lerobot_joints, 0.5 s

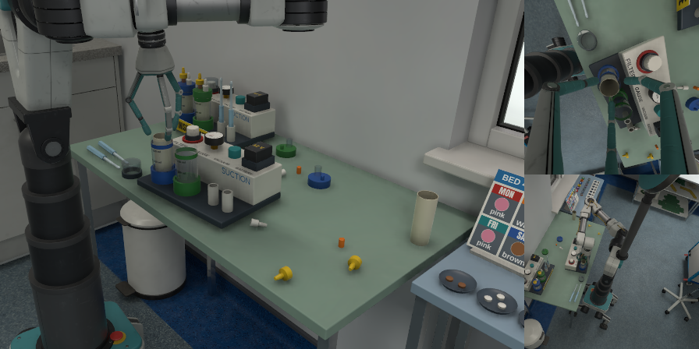R joints 94 31 -97 138 -97 86 -33, 260 -47 949, 7 0 -100, 76 -64 5, 56, tips 0 -35 199, 30 17 200, -30 17 200. Torso joints 382. Base. Camera -241 -1096 1394, 55 72 -44, 80 -59 3
{"j1.pos": 93.6, "j2.pos": 31.0, "j3.pos": -97.1, "j4.pos": 137.9, "j5.pos": -97.0, "j6.pos": 85.7, "j7.pos": -32.6, "grip.pos": 32, "thumb_x.pos": 0.0, "thumb_y.pos": -34.5, "thumb_z.pos": 199.2, "index_x.pos": 29.7, "index_y.pos": 17.3, "index_z.pos": 199.6, "middle_x.pos": -30.0, "middle_y.pos": 17.1, "middle_z.pos": 199.7, "t1.pos": 381.6, "forward.pos": 0.0, "left.pos": 0.0, "turn_left.pos": 0.0}

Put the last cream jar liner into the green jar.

{"j1.pos": 96.2, "j2.pos": 59.2, "j3.pos": -96.3, "j4.pos": 132.8, "j5.pos": -92.7, "j6.pos": 86.0, "j7.pos": -64.1, "grip.pos": 33, "thumb_x.pos": 0.0, "thumb_y.pos": -35.9, "thumb_z.pos": 199.2, "index_x.pos": 30.8, "index_y.pos": 18.3, "index_z.pos": 199.6, "middle_x.pos": -31.3, "middle_y.pos": 17.7, "middle_z.pos": 199.7, "t1.pos": 384.0, "forward.pos": 0.0, "left.pos": 0.0, "turn_left.pos": 0.0}
